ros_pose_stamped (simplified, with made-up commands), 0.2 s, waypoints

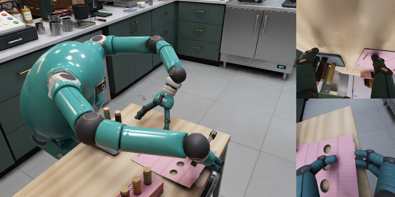R 632 -372 858, 18 61 -77, 85 -49 -19, 39, tips 0 -28 130, 12 27 131, -12 28 130. L 427 -203 866, -43 -48 -77, 83 -55 -12, 126, tips 0 75 146, 12 -74 147, -12 -74 147. Base. Camera 540 -1023 1491, -13 85 -52, 99 13 -3
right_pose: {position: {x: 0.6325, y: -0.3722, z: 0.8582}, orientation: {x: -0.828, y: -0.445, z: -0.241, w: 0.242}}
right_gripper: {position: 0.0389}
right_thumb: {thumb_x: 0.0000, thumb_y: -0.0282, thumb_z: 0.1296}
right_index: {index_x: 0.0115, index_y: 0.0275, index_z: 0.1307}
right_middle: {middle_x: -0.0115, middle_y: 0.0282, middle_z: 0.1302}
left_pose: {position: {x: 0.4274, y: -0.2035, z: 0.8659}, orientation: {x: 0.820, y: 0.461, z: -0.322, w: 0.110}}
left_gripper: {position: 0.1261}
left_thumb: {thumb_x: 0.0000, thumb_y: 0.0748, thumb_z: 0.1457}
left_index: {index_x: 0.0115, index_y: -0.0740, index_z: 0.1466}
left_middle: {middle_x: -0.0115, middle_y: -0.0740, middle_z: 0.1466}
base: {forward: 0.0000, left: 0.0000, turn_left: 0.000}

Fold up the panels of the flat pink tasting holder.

right_pose: {position: {x: 0.6334, y: -0.3661, z: 0.8615}, orientation: {x: -0.851, y: -0.376, z: -0.241, w: 0.278}}
right_gripper: {position: 0.0342}
right_thumb: {thumb_x: 0.0000, thumb_y: -0.0276, thumb_z: 0.1293}
right_index: {index_x: 0.0115, index_y: 0.0198, index_z: 0.1280}
right_middle: {middle_x: -0.0115, middle_y: 0.0262, middle_z: 0.1306}
left_pose: {position: {x: 0.4264, y: -0.2014, z: 0.8531}, orientation: {x: 0.814, y: 0.470, z: -0.332, w: 0.079}}
left_thumb: {thumb_x: 0.0000, thumb_y: 0.0742, thumb_z: 0.1460}
base: {forward: -0.0001, left: 0.0001, turn_left: 0.000}
